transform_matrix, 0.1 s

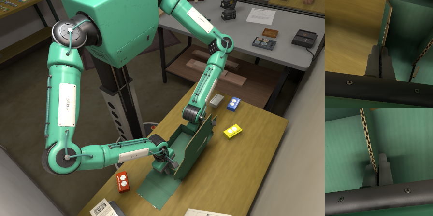R 461 -239 877, 22 0 -98, 2 -100 0, 3. L 454 59 918, -1 44 -90, 2 -90 -45, 2. Base. Camera 758 -548 1843, -45 48 -76, 79 61 -8
right matrix: 0.975 0.020 0.219 0.461 0.020 -1.000 0.003 -0.239 0.219 0.002 -0.976 0.877; gripper: 0.003
left matrix: 1.000 0.017 -0.013 0.454 0.021 -0.895 0.445 0.059 -0.003 -0.445 -0.895 0.918; gripper: 0.002
base: 0.000 0.000 0.000

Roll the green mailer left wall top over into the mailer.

right matrix: 0.976 0.017 0.216 0.460 0.019 -1.000 -0.006 -0.240 0.215 0.010 -0.976 0.867; gripper: 0.000
left matrix: 1.000 0.020 -0.019 0.455 0.027 -0.894 0.447 0.051 -0.008 -0.448 -0.894 0.938; gripper: 0.000
